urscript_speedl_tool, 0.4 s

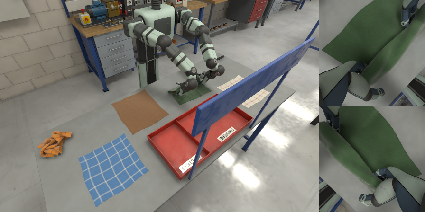R 120 725 886, -48 22 85, 13 98 -18, 40, tips 13 13 105, 18 65 105, 5 66 106, -10 67 102. L 264 724 989, -64 22 74, -11 -98 19, 40, tips 12 -13 105, 17 -65 106, 6 -66 105, -11 -66 102. Base. Camera 770, -1 72 69, 100 1 0

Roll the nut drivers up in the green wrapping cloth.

speedl(in_tool([-0.031, 0.004, -0.006, 0.00, 0.00, 0.00]), a=5) # right
rq_move(118) # right
set_thumb([0.000, 0.000, 0.000]) # right
set_index([0.000, 0.000, 0.000]) # right
set_middle([-0.003, 0.001, 0.000]) # right
set_ring([0.000, 0.000, 0.000]) # right
speedl(in_tool([-0.032, -0.003, -0.007, -0.01, -0.02, 0.01]), a=5) # left
rq_move(111) # left
set_thumb([0.000, 0.000, 0.000]) # left
set_index([0.003, -0.002, 0.000]) # left
set_middle([-0.003, -0.001, 0.002]) # left
set_ring([0.000, 0.000, 0.000]) # left
set_base([0.000, 0.000, 0.000])
